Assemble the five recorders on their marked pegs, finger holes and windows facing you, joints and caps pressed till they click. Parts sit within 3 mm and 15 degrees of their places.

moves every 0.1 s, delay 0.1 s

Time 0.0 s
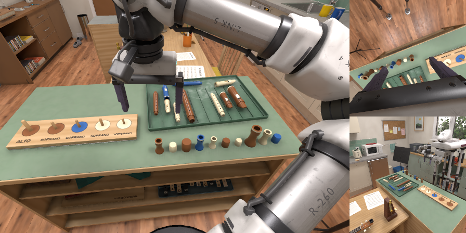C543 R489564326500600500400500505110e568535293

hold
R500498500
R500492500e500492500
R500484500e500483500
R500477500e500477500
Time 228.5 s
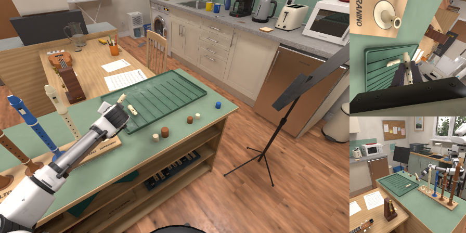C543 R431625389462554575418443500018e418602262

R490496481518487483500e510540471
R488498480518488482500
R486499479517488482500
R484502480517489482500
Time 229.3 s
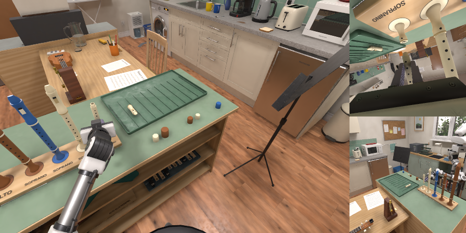C543 R419628376459535585410498457018e434635241

R494511506501499498500
R497505503
R499502501
hold
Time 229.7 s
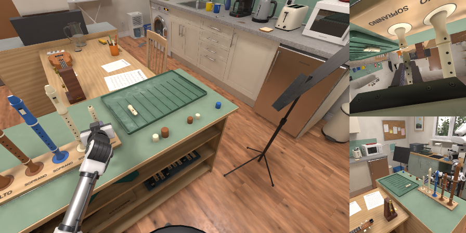C543 R418632378459535585410500457018e435636241

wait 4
R500503501
R500506501500501500500
R500507500
R500507499
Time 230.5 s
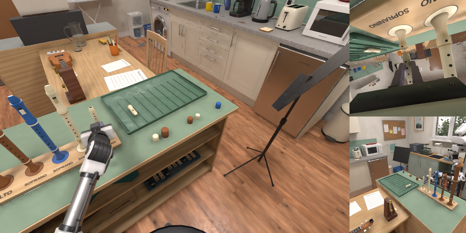C543 R418633378460535585410500457018e435636241

R500506500
R500505500
R500504500
hold
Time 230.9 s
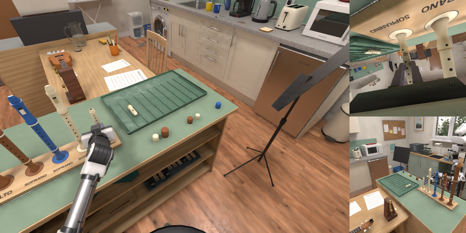C543 R418635378460534585409500458018e436638241

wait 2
R500504501
R500505501
R499508501498500499500
R499512502497500499500
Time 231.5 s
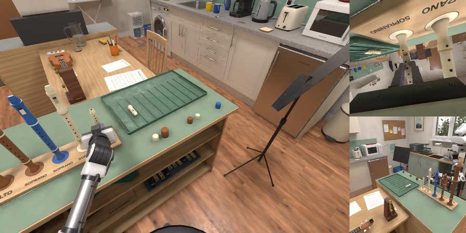C543 R417636378460534585409500458018e436638241

R499513502496500499500
R499514502496499498500
R498510503497493498500
R499510502497487498500
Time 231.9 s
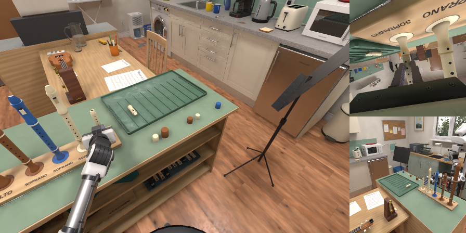C543 R417637379460535584410500457018e437639243

R499510501497489498500
hold
hold
R500505500499503499500e494495495
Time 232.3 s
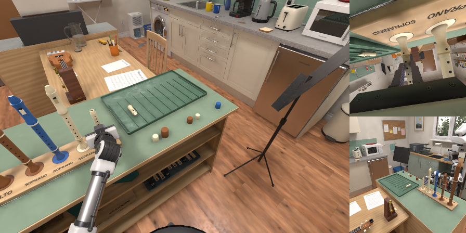C543 R417637379450535579415500447018e440643246

R500501499500506500500
R500500499500505500500
R500500500499502500515
R501500500
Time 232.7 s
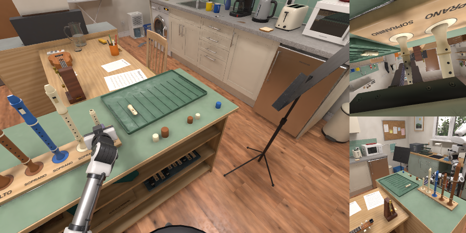C543 R418636378455535582412501452018e438640243

hold
hold
hold
R500500500
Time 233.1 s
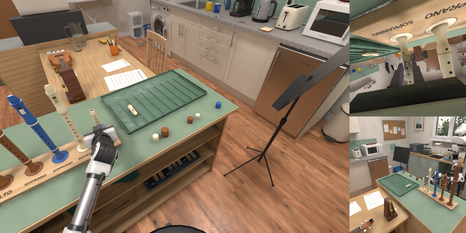C543 R418637378455535582412500452033e438640243

hold
hold
R504497493
R509493484500500501500
R514490476497502504500
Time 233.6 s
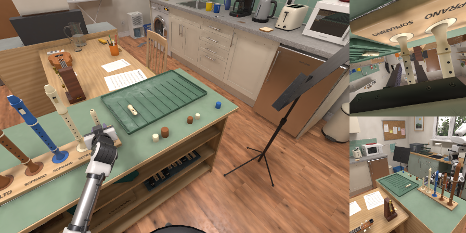C543 R419636376455535582412500452033e439641240

R519487473493504507500
R523485478487507512500e479475490
R527486488483509517500e470464505
R524490504481511519500e467458522
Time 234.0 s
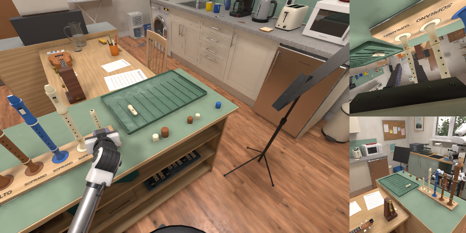C543 R429629366456541580410478462033e432632236

R519494517481512518500e470457535
R512496523481512517500e474456539
R508496524482513517500e479455538
R506497524482514517500
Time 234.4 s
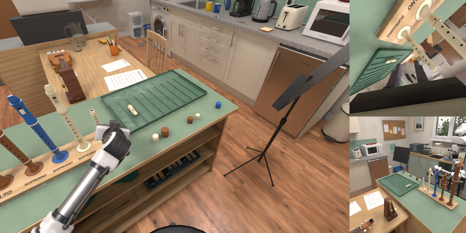C543 R435627373458550575414451485033e420613251

R505498523482514517500
R504499522482515516500
R504500522482516515500
R503499521483517515500
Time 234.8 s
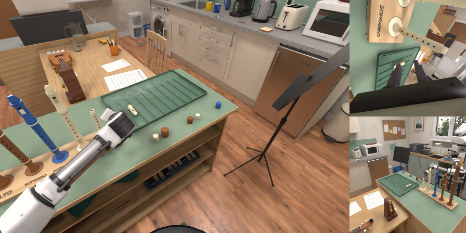C543 R437626383460560569429432518033e417596265

R503499521483517515500
R503500521483517514500
R503500521483518513500
R502500520483519513500e508469526
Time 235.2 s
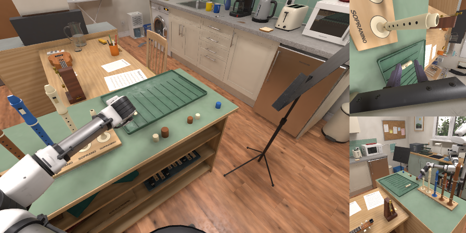C543 R438626393463569562453428552033e418581277

R502499520484520513500
R502499521484520512500
R501500521484520512500
R502500521485521511500
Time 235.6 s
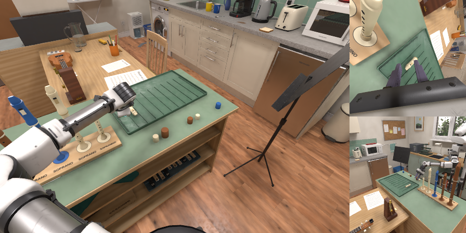C543 R439627403467578554489440580033e423572288

R502501521485522510500
R502501522485522510500
R502501523485522510500
R502503523485523509500
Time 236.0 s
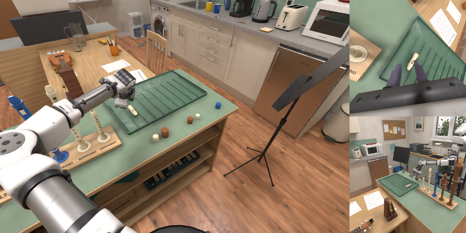C543 R439627411471584547520458588033e430568299

R502504524486523509500
R502507525486524508500
R503510525487524507500
R502516525487525506500
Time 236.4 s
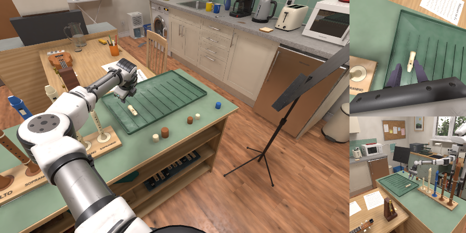C543 R440629421476590537553480582033e441571312

R502523523488524506500
R501527515490520505500
R501528506493515503500
R499521502496508502500
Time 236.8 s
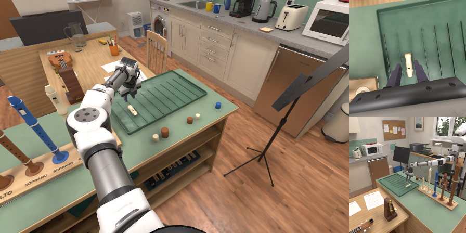C543 R441639429480594529577497563033e453578322

R499513501
R500507500
hold
hold
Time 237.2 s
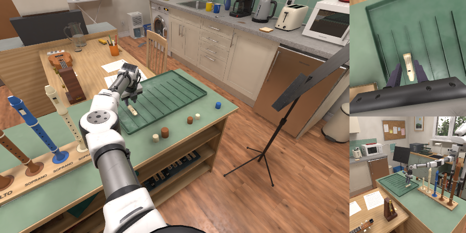C543 R441645429480594528580500560033e455581323

R500500500
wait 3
R500505500
R500511500
R500516500e502505501
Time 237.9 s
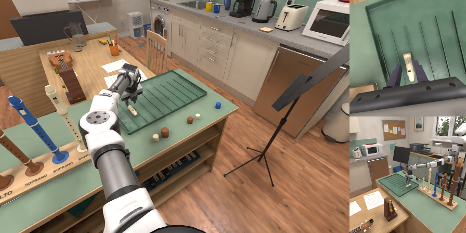C543 R441646429480594528580500560033e455582323

R500518500e502506500
R499517500e502508499
R500516500e503508501
R500513500
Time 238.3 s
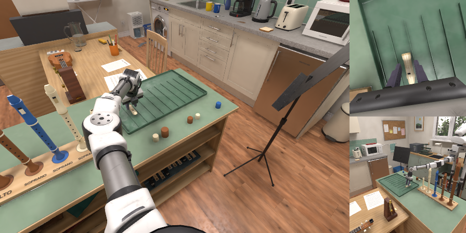C543 R441653429480594528580499560033e456584324

R500508500
R500504500
hold
hold
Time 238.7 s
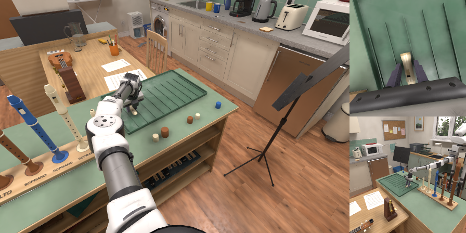C543 R441656429480594528580500560033e457585324

R500500500500500500467
hold
hold
hold
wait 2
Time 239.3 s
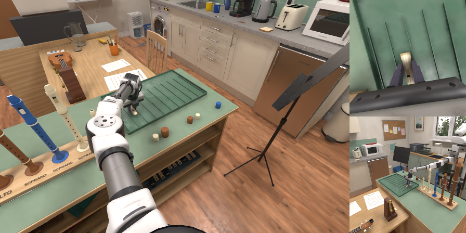C543 R441656429480594528580500560021e457585324

hold
hold
R500491500
R500481500501499500500
R499470497503496499500
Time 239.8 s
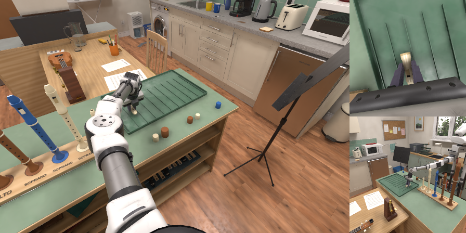C543 R441652429480594528580499560020e455583323

R498465494505491498500
R496465490508484496500
R495469487511479494500e471477477
R495473485513477493500
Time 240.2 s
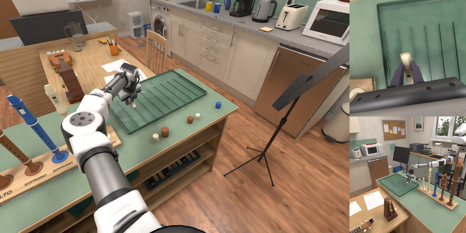C543 R440638425478591535565487575020e445575315

R495477484513477493500
R495480484514477492500
R494482484514477491500
R495484484514478490500
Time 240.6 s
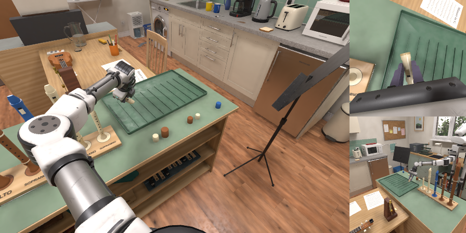C543 R437628419474586545534465587020e434569304

R495484485514478490500e482494475
R495485485514478490500e484494476
R495486485515479489500e485498478
R495487485515479488500
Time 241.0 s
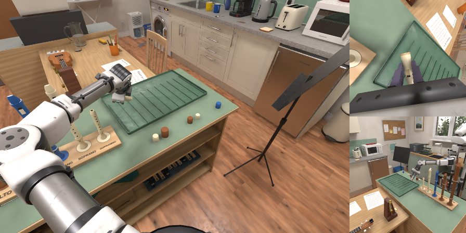C543 R435622412471579554500444583020e427568294

R495488484515480487500
R495488484515481487500
R495488485515481486500
R495487485516481486500
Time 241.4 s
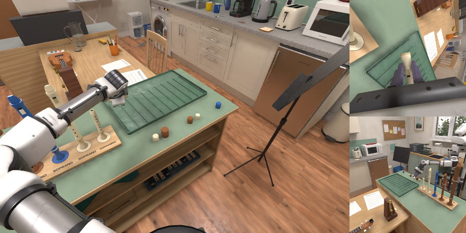C543 R433617405469572562466430563020e421572284

R495487485516482486500e490515478
R495488484516483485500e490516476
R495488484516483484500
R495488484516484484500
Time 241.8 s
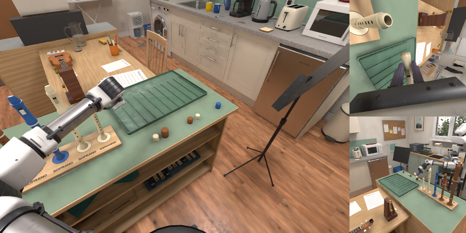C543 R431610397466562571435430529020e417579274

R495486485517485484500
R494487483517485483500
R494487483516486482500
R494486482516487482500
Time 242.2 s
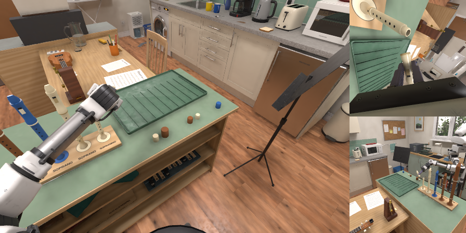C543 R429605391465554577418443501020e416591264

R494486481517487482500e502528478
R493486480517487482500e504530478
R491486479517488482500e507533478
R488487477517489481500
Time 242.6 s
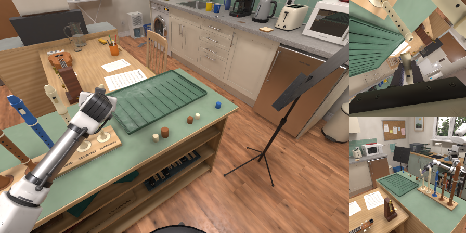C543 R426600382463543582408470474020e418605255

R485489478517491481500
R484500488514493485500
R484510500510495489500
R489513507505497494500
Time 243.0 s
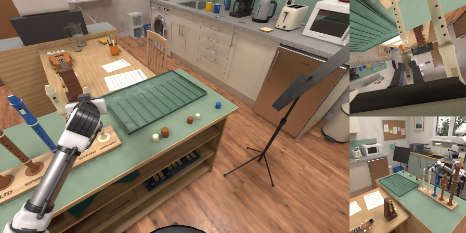C543 R419599377462534586408498460020e423619248

R493510506
R498505504
R499502501
R500501501
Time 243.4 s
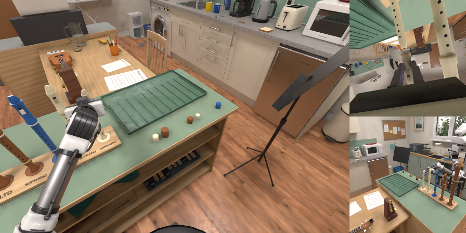C543 R418602379462534586409500459020e425622248

hold
R500500500
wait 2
R500503500500499500500e499499499
R500506500500497499500
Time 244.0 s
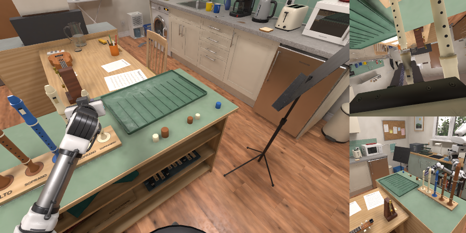C543 R417602379461534586409500459020e424621248

R500506500
R500506500
R499506500
R500505500
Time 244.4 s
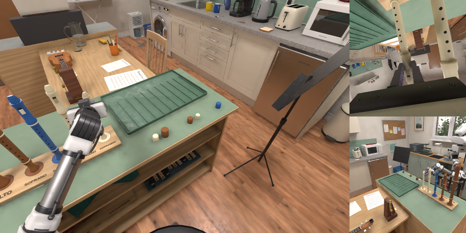C543 R417605379460534585410501457020e425623248

R500503500
hold
hold
R500504500
R500506501
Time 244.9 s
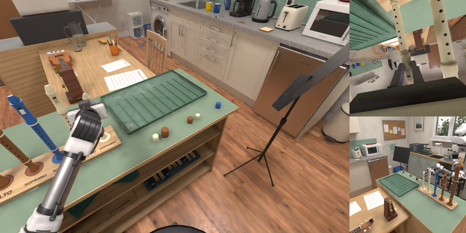C543 R417606379460534585410501457020e426624248

R500508501499500500500
R500510502498500499500
R499511502
R499510502497500499500
